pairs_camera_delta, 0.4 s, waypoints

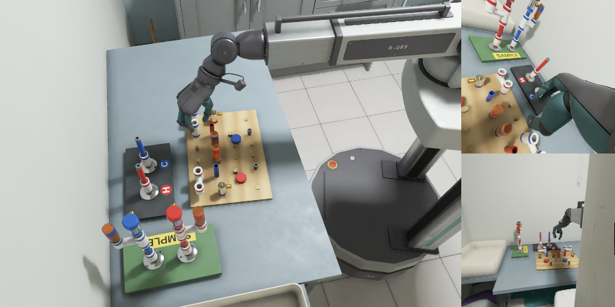R -93 -87 1040, 1 55 84, -80 51 -32, 34, tips 15 23 122, 24 72 123, 6 72 123, -9 31 78, -18 32 70. Base. Camera 1803, -2 -55 -84

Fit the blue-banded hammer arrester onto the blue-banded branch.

position x=+43 y=+10 z=+41 rotation rx=+0.1 ry=+0.6 rz=-0.4 grip=+1 thumb thumb_x=+0 thumb_y=+0 thumb_z=+0 index index_x=+0 index_y=+1 index_z=+0 middle middle_x=+0 middle_y=+0 middle_z=+0 ring ring_x=+0 ring_y=+0 ring_z=+0 little little_x=+0 little_y=+0 little_z=+1 | base forward=+0 left=+1 turn_left=+0.0
